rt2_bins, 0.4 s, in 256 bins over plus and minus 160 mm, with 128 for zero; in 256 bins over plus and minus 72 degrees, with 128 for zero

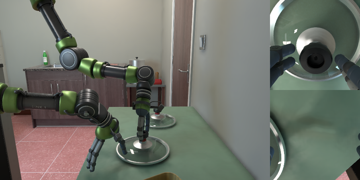R 471 -30 35, -1 0 -100, -64 -77 0, 126, tips 0 -75 145, 12 74 146, -12 74 146. L 580 100 81, 0 2 -100, -5 -100 -2, 62, tips 0 40 146, 12 -38 146, -12 -39 146. Base. Camera 685 -646 447, -17 96 -23, 98 18 -1

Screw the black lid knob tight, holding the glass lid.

0 128 128 128 128 128 128 0 128 128 128 128 128 128 128 128 128 128 127 128 128 129 205 131 128 128 128 128 128 128 128 128 128 128 128 128
